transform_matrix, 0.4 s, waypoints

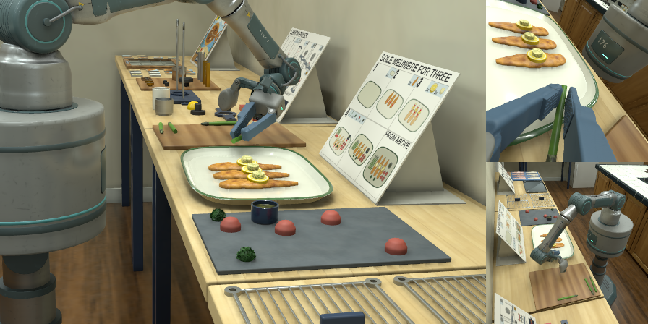R 512 144 59, -65 -54 -53, -71 69 15, 10. Base. Camera 9 -1530 430, 29 93 -25, 96 -29 3
matrix: -0.285 -0.707 -0.648 0.512 -0.476 0.691 -0.544 0.144 0.832 0.153 -0.533 0.059; gripper: 0.010
base: 0.000 0.000 0.000

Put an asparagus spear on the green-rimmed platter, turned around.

matrix: -0.490 -0.218 -0.844 0.491 -0.249 0.963 -0.104 0.138 0.835 0.159 -0.527 0.055; gripper: 0.007
